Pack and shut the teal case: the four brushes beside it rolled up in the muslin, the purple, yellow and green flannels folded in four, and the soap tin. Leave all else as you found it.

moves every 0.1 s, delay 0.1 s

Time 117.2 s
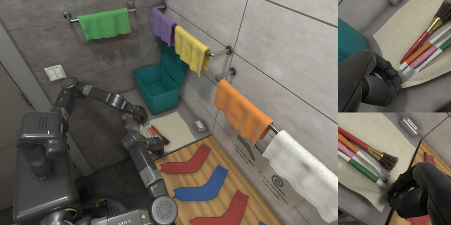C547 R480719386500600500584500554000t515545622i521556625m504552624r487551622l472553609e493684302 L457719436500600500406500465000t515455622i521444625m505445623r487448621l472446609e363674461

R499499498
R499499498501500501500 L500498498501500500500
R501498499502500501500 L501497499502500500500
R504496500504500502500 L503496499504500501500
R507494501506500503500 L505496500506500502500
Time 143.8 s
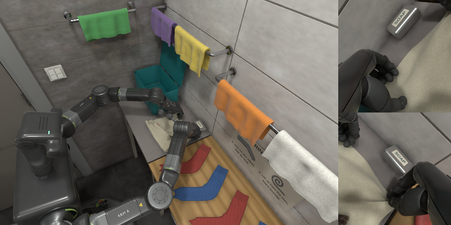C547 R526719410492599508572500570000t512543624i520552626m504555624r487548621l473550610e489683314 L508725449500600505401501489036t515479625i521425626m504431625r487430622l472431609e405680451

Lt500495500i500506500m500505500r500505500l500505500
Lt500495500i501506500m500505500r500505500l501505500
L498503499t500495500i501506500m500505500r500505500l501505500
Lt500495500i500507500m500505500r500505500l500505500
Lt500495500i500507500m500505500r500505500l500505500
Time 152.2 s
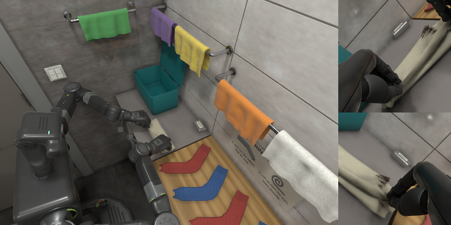C547 R492716393520594529569466564000t512543624i520551626m504555624r487548621l473550610e495690290 L468718429531594514408533482000t514460625i519447626m504452626r488453622l472451609e364682461

R511486506498499502500 L513481505499500503500
R513485506498500503500 L516480506499500504500
R515486507497500503500 L518481507499500505500
R516488507497500503500 L519483508499500504500
R516489508497500503500 L519484509500500504500
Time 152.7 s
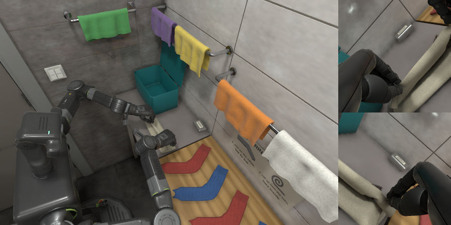C547 R499710397515596524570472566000t512543624i520551626m504555624r487548621l473550610e495685294 L475710432525596512405527482000t514460625i519447626m504452626r488453622l472451609e372678461

R517490507497500504500 L520487509500500505500
R517491508497499504500 L522489510499501505500e522491497
R518494508497499505500 L523492510499501506500e523491496
R517495508497500505500 L522493510499501505500e523492495
R514496506497500504500 L517495508499501504500
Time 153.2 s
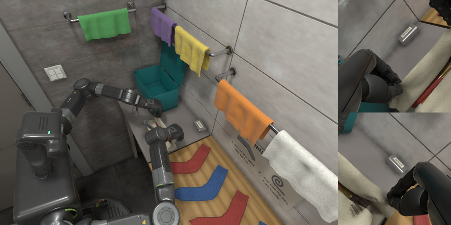C547 R507707401507598518571482568000t512543624i520551626m504555624r487548621l473550610e495681298 L486705437516598510403518482000t514460625i519447626m504452626r488453622l472451609e384674459

R510496504 L513496506500501503500
R505497501499500501500 L507496503
L502497500
hold
L499499499500500500500
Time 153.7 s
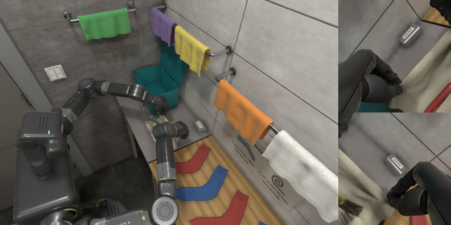C547 R511706403504599516572486568000t512543624i520551626m504555624r487548621l473550610e494679301 L491704440512599509402514483000t514460625i519447626m504452626r488453622l472451609e387673458

hold
R500499499
hold
R500499499
R503501501500500501500 L504501500500500501500
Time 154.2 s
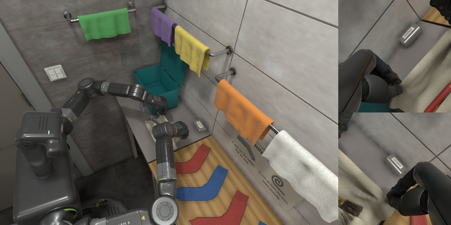C547 R511706403504599516572486568000t512543624i520551626m504555624r487548621l473550610e494679301 L491704440512599509402514483000t514460625i519447626m504452626r488453622l472451609e387673458

R508504503499500502500 L509505503500500502500
R514509506497500503500 L516510507499500504500
R519512508497499503500 L521512509499500505500
R519513509497499504500 L522514510499499505500
R518513507497500503500 L521515509499499505500
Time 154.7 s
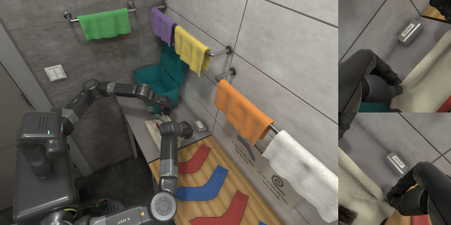C547 R518711406499599511571493570000t512544624i520551626m504555624r487548621l473550610e492680306 L499710444505600508402507483000t514460625i519447626m504452626r488453622l472451609e396674455

R515514507497500503500 L518516508499500504500
R513515505497500502500 L515517507499500503500
R510514504498500502500 L512517506499500502500
R508513504499500502500 L511516504499500502500
R507512502499500501500 L508513502
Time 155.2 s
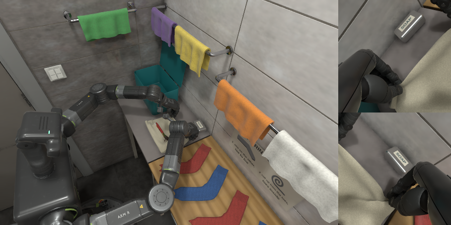C547 R524719410494600507572499570000t512544624i520551626m504555624r487548621l473550610e490682313 L506719448499600505402500482000t514460625i519447626m504452626r488453622l472451609e405678451

R504511501 L505512501
R502509500 L502509500
R501507500 L501506500
Le502498499
hold
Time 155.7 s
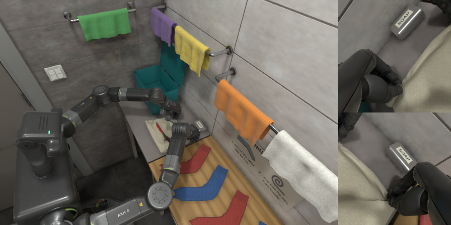C547 R526723410494600506571500570000t512544624i520551626m504555624r487548621l473550610e489684314 L508724448499600505402500483000t514460625i519447626m504452626r488453622l472451609e406679451

hold
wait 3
Rt505516493i500489495m500498499r500501500l499501500 Lt503480492i501513495m501505497r499498500l500498500
Rt504502498i501500499m500505501r500509501l499506500 Lt502494496i502501498m500494499r499489501l498491501
Rt503485500i501515500m500514501r499519501l498520501 Lt501512499i502486500m500483500r499480501l499480501
Rt503478501i500521500m500515501r500519500l500519500 Lt500519500i500481500m500481500r500477501l500479500
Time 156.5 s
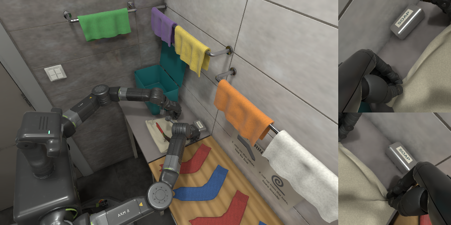C547 R526723411494600506571500570000t512542623i521551626m504558624r487553622l472554610e489684314 L508723448499600505402500482000t515459624i521446626m504449625r487447622l471446610e406679451

Rt502478501i500521499m500512501r501512499 Lt499521501i500482500m500486500r501487499l501486499
Rt500488501i500511499r501509499l501508499 Lt499511500i500491499m500489499r501492499l501492499
Rt500497500l501506499 Lt500504500m500494500l501495500
Ll501497500
hold
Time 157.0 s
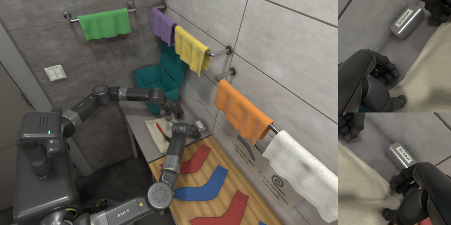C547 R526723411494600506572500570037t515520625i521573625m504572625r487573621l472574609e489684314 L508723448499600505402500482037t515479624i521427625m504428625r488427622l472425609e406679451

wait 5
L499499498
hold
hold
hold
hold
R500496498501500500500t500499500i500501500m500501500r500501500l500501500 L500495499500499500500t500501500m500499500r500499500l500499500
R501492498501500501500t500498500i500502500m500502500r500502500l500502500 L501491499t500502500i500498501m500497500r500498500l500497500
R502487497502500502500t500497500i500503500m500503500r500503500l500503500 L502486499500498500500t500503500i500497501r500497500
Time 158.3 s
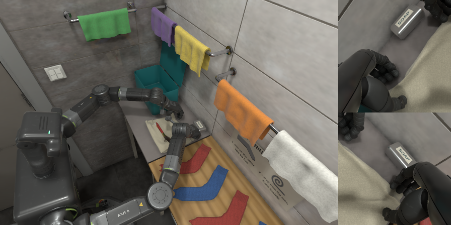C547 R526722410494600507571500570038t515520624i521574625m504573625r487574621l473576609e489683314 L508722448499600505402500482039t515480625i521426625m504426626r488426622l472424609e406678451

R503484496502500502500i500502500 L501484498500498500500t500502500i500498500
R502484492503500503500t500497500i500503500m500503500r500503500l500503500 L499483496501497500500t500504500i500496500m500496500r500496500l500496500
R502484487504499503500 L495482494501497499500t500501500i500499500m500498500r500499500l500498500
R500485478506498504500t500498500m500502500 L487484488501496496500t500506500i500494500m500494500r500494500l500494500
R499486470507497505500e512511464 L480485484502495494500t500502500i500499500m500499500r500498500l500499500
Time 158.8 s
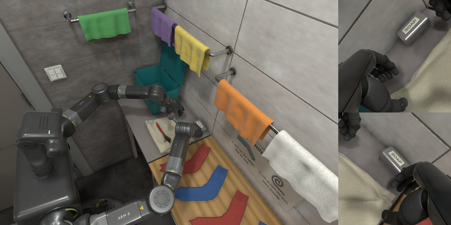C547 R527715406488598513571499571046t515517624i521577625m504577625r487578621l472580609e492682308 L507715446501600506403502477048t515484625i521422626m504422626r488421622l472419609e405675451

R497488464508496505500 L475486480502495493500t500507500i500494500m500494500r500494500l500494500
R497489462508496506500 L473485479502495492500t500502500i500499500m500499500r500499500l500499500
R498488462508496506500 L473486479502495492500t500507500i500493500m500493500r500494500l500494499
R498488463508496506500 L474487479502495493500t500502500i500498500m500498500r500498500l501499500e480496507
R497489462509496506500 L473488478502495493500t500507500i500493500m500493500r500493500l501496500e481494506
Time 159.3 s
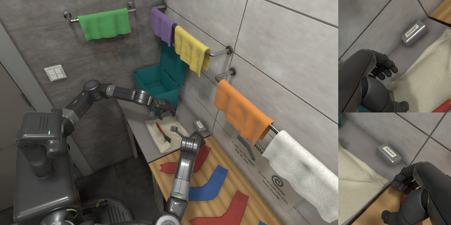C547 R526709389478594526566495575047t515516624i521578625m504578625r487578621l472580609e496688286 L494708437514598510407517468062t515492625i521415626m504415626r488415622l472412609e392674457

R497490463509496506500 L472489478501495493500t500503500i500497500m500497500r500497500l500497500e483497505
R498493464508497507500 L471493479501495494500t500508500i500492500m500492500r500492499l500493498
R498495467508497508500 L470497480501496495500t500503500i500497500m500497500r500497499l500496499
R498498470509497509500 L468501481501497495500t500508500i500493500m500492500r500492500l500493497
R498500472509496510500 L467503481500497496500t500504500i500496500m500496500r500496500l500496498
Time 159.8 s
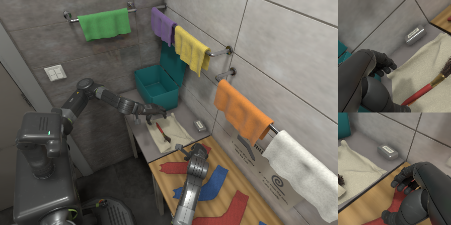C547 R524706372466586538563491577047t515516624i521578625m504578625r487578621l472580609e495694267 L480706427524596514412528462077t514499625i521407626m504407626r488407621l472406607e383675459

R498501472509496510500 L466505480500497496500t501509500i500492500m500491500r500492500l500493497
R498500472508496510500 L468505481500498496500t501504500i500496500m500496500r500496500l500497499
R498501477507497508500 L473504484501498497500t500508499i500493499m500492500r500493500l500494497e490501502
R499500483505498506500 L480503489501498498500t500506498i500494498m500493499r500494500l500496498
R499500491503499503500 L489501494500499499500r500494500
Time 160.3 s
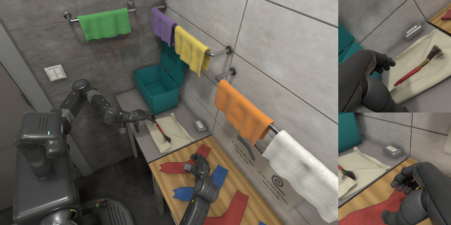C547 R523706360452574546560489579047t515516624i521578625m504578625r487578621l472580609e491700257 L466708419530594516416534458096t515510623i521396625m504396626r488396622l472397603e377676460

Lr500497500
L499499499
hold
L499499499
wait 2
R498499500 L499500500
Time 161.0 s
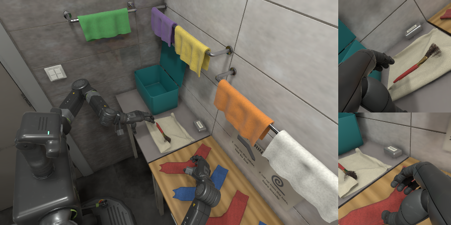C547 R523706359451573547560489579047t515516624i521578625m504578625r487578621l472580609e491701257 L465708418530594515416534458096t515512623i522394624m504393625r487393622l472396602e377676460

hold
hold
L499499500
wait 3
R499499500 Lt500499501
Lt515492503i500493497m500497500
Lt547462498i502485493m500487498r499493497l499498499
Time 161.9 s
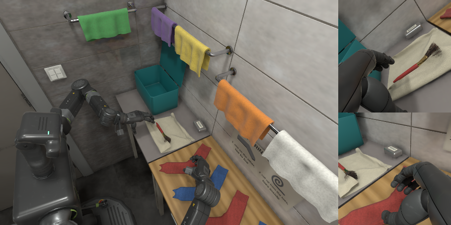C547 R522706360451573547560489579047t515516624i521578625m504578625r487578621l472580609e491701257 L465708418530594515416534458096t518511624i522392623m504393625r487393622l472396602e377677460

Lt559432480i504472482m500476494r498484493l496494496
Lt539413460i504474480m501465485r497474487l492487490
Lt497419455i503482485m501472484r496470480l490486487
Li502490490m501485489l492487487
Lt479477487m500492492r498490490
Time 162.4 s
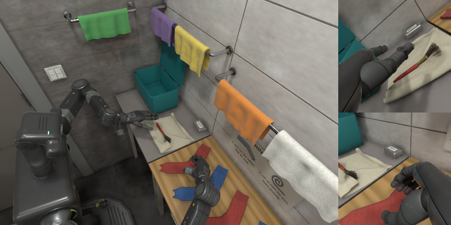C547 R522706360451573547560489579047t515516624i521578625m504578625r487578621l472580609e491701257 L465708418530594515416534458031t567403578i526362603m505353608r483358601l462382591e377677460

Lt490494498i500499498m500494493r499498498
L499500499t495497500i500496496r500500499l499498497
L498505498501500499500i501494493r500500499l499498497
L497511496501500498500r500499498
L495519493502500496500t501500500
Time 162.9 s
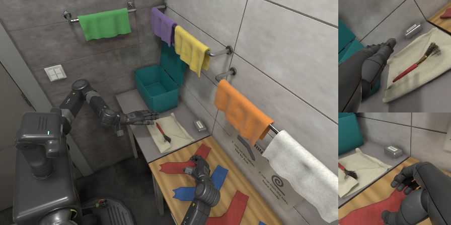C547 R522706360451573547560489579047t515516624i521578625m504578625r487578621l472580609e491701257 L464711418531594516416535458029t555397576i527359600m505347602r482356599l460379588e377678460

L494524491502500495500t501500499i500500499
L493528490503500495500
L495526491503500495500t501500499i500500499
L497517494t499499500i500496495e504510499
hold
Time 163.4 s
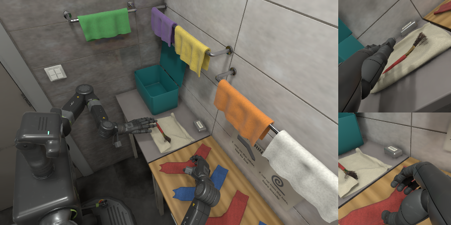C547 R522706360451573547560489579047t515516624i521578625m504578625r487578621l472580609e491701257 L462723414538590520419543460028t557397575i526361603m505347601r482356598l460379588e378686460

hold
Lt497499500
Lt495498500
Lt497499500
Lt501500500
Lt501500500
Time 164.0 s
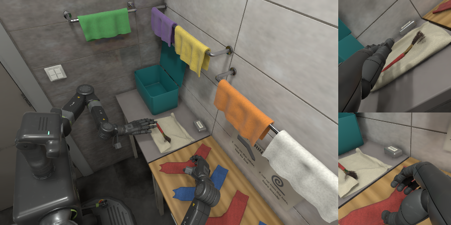C547 R522706360451573547560489579047t515516624i521578625m504578625r487578621l472580609e491701257 L462723414538590520419543460027t553395575i526360601m505347601r482356598l460379588e378686460

Lt502501500
Lt501500500
L499500499
hold
L499501499
Lt499499500
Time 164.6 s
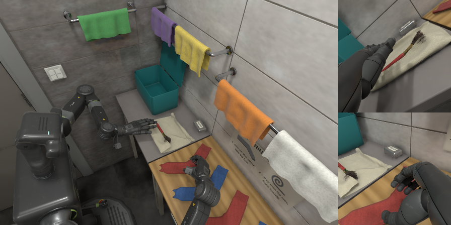C547 R522706360451573547560489579047t515516624i521578625m504578625r487578621l472580609e491701257 L462723414538590520419543460028t556396574i526360601m505347601r482356598l460379588e378686460

L499501500t499500500
hold
L499500500
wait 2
L500500500
L503500501
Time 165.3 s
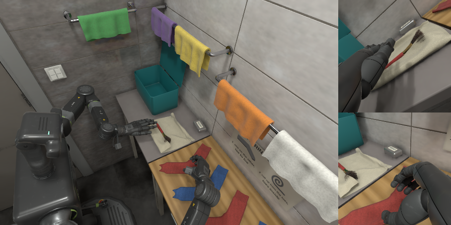C547 R522706360451573547560489579047t515516624i521578625m504578625r487578621l472580609e491701257 L462724414538590520419543460028t555396574i526360601m505347601r482356598l460379588e378686460

L504500502
L505500502
L505500502
L505500502500501499500
L505500502
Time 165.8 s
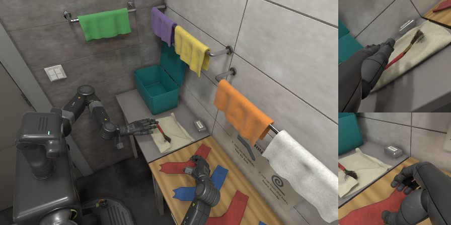C547 R522706360451573547560489579047t515516624i521578625m504578625r487578621l472580609e491701257 L465725415538590520419543460028t555396574i526360601m505347601r482356598l460379587e379687460

L504501503
L504500502
L505500502
L504500502
hold
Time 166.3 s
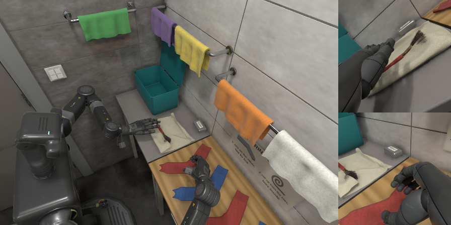C547 R522706360451573547560489579047t515516624i521578625m504578625r487578621l472580609e491701257 L468725416539590520419544460028t555396574i526359601m505347601r482356598l460379587e379687460

hold
hold
R499500499 L499500499
Re498497501 Le500497498
R499500500e496493502 Le499492497
R499499500500500500500e494489502 Ll500500499e498488496
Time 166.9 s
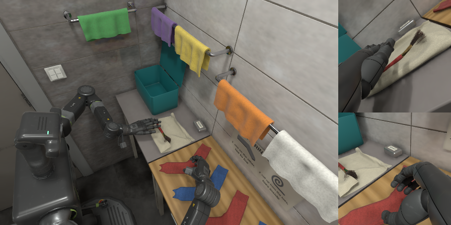C547 R523706360451573547560489579047t515516624i521578625m504578625r487578621l472580609e490699257 L468725417539590520419544460028t555396574i526359601m505347601r482356598l460378587e379686459

Re493488502 Le497488495
R500500499e492488502 Le497488495
Re493488503 L499499500l500499499e498489495
R499499500e495491502 Ll500499499e499492496
R499498500e497494501
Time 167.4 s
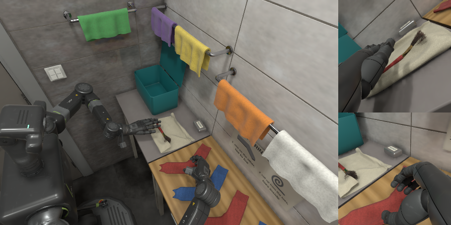C547 R522706360451573547560489579047t515516624i521578625m504578625r487578621l472580609e486694257 L468725417539590520419544460028t555396574i526359601m505347601r482356598l461380589e377680457

Ll500499499
L500498500
Ll500499499
Ll500499499
Ll500498497
Ll500500499
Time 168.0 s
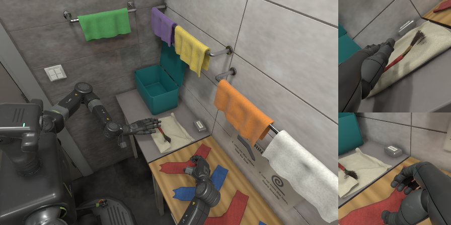C547 R522706360451573547560490579047t515516624i521578625m504578625r487578621l472580609e486693257 L468725417539590520419544460028t555396574i526359600m505347601r482356598l461378587e377679457

L496501498
R499499500 L493504495500500499500l500501500
L488509492501499498500l499497496
L486511491
L487512491501500498500
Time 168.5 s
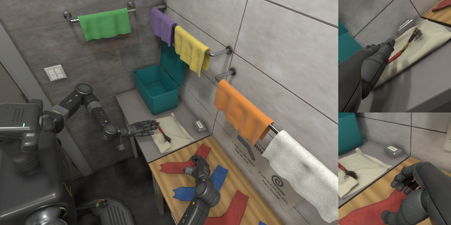C547 R522706360451573547560490579047t515516624i521578625m504578625r487578621l472580609e486693257 L464729414541589521420546460028t555396574i526359600m505347601r482356598l461380589e377683456

L490512493
L493512495
L495511497
L497509499
L498506499
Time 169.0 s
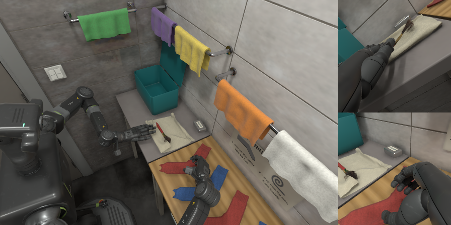C547 R522706360451573547560490579047t515516624i521578625m504578625r487578621l472580609e486693258 L461735412542588521421547460028t555396574i526359600m505347601r482356598l461379588e376687455

hold
L499500500
hold
R499499499
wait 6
L500499500i500500499
L500500500
